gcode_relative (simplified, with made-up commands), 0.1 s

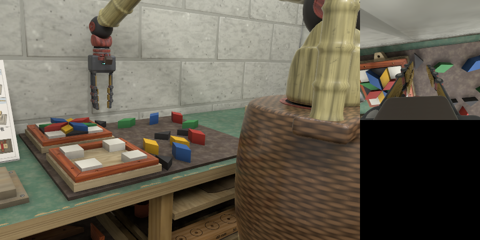R 844 21 964, -1 0 -100, -26 -97 0, 39. Base. Camera -138 673 1186, 65 -73 -23, -74 -67 5

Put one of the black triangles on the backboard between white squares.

G91 G1 X0.3 Y-0.4 Z-8.8 A0.0 B0.0 C0.0 S46.9
